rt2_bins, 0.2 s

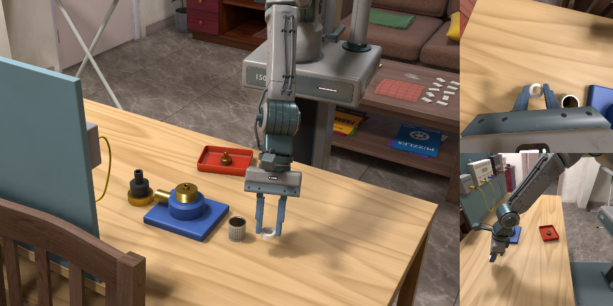R 758 179 56, 42 10 -90, 25 -97 1, 29. Base. Camera 1674 485 787, -80 -34 -50, -40 92 1

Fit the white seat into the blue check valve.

0 123 99 144 129 130 119 255 128 128 128
